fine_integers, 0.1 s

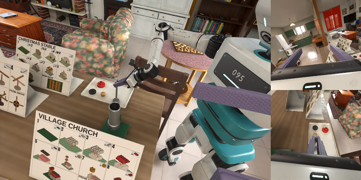R 512 -350 157, 59 -43 -68, -59 -81 0, 10. L 494 238 609, 88 -47 -7, -47 -86 -19, 128. Base. Camera 610 307 727, -24 -70 -67, -97 21 13
51152,-34972,15712,25450,-8301,11007,1042,49355,23828,60855,20375,-7210,19935,12800,0,0,0

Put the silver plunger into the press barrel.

51151,-34974,16712,25463,-8310,11025,45,49361,23831,60853,20376,-7211,19934,12800,-1,2,-1
